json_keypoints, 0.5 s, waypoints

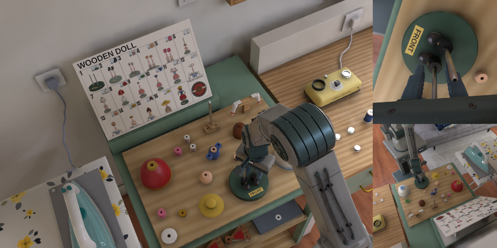R 455 -73 78, -1 0 -100, 95 32 -1, 30. Camera 71 355 1201, 50 -28 -82, -60 -79 -10
{"arm": {"points": [456.2, -73.1, 198.0, 431.2, -81.0, 78.3, 478.6, -64.9, 77.8]}}

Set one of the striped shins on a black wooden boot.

{"arm": {"points": [469.4, -68.7, 289.0, 445.1, -76.9, 169.1, 492.3, -60.2, 168.9]}}
